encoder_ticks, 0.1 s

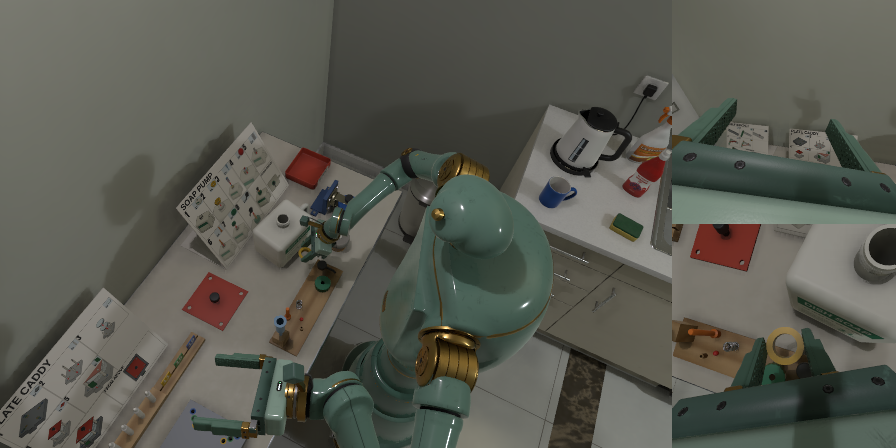R joints 24 45 -61 109 39 -71 -111, 406 -198 149, 48 12 -87, 24 -97 0, 43. L joints 13 82 31 135 -153 80 5, 423 411 748, 99 12 -7, 8 -92 -39, 110. Torso joints 527. Base. Camera 250 591 1578, 5 -54 -84, -98 -20 7
2317,2563,1356,3293,2488,1242,783,43,2192,2986,2404,3586,306,2959,2100,110,527,0,0,2048

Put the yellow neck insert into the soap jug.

2343,2594,1396,3299,2551,1192,836,37,2192,2986,2404,3586,306,2960,2100,110,527,0,0,2048
